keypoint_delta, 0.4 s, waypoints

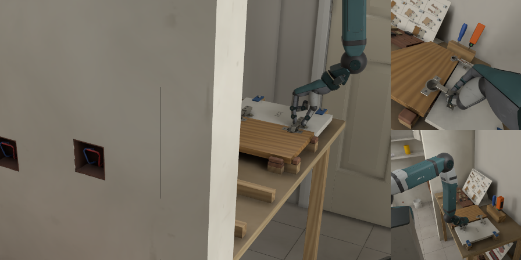R 332 765 1788, -19 94 -27, -88 -4 48, 4, tips 16 33 124, 16 59 126, 6 45 63. Base. Camera 825, 1 41 91, 100 -2 0

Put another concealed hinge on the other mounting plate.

R500501500504500498496500502t499498500i500502500m500499500 B500500500
